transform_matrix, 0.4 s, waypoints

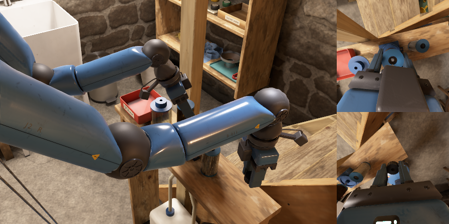R 645 -210 157, 0 0 -100, -24 -97 0, 32. L 615 88 170, 41 -10 -91, -23 -97 0, 53. Base. Camera 238 -594 781, 32 71 -63, 91 -42 0
right matrix: 0.970 -0.245 -0.002 0.645 -0.245 -0.970 0.000 -0.210 -0.002 0.001 -1.000 0.157; gripper: 0.032
left matrix: 0.882 -0.233 0.410 0.615 -0.212 -0.972 -0.098 0.088 0.422 -0.001 -0.907 0.170; gripper: 0.053
base: 0.000 0.000 0.000

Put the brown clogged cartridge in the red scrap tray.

right matrix: 0.970 -0.244 -0.003 0.644 -0.244 -0.970 0.001 -0.210 -0.003 0.000 -1.000 0.157; gripper: 0.001
left matrix: 0.882 -0.234 0.408 0.613 -0.212 -0.972 -0.099 0.098 0.420 0.001 -0.907 0.283; gripper: 0.045
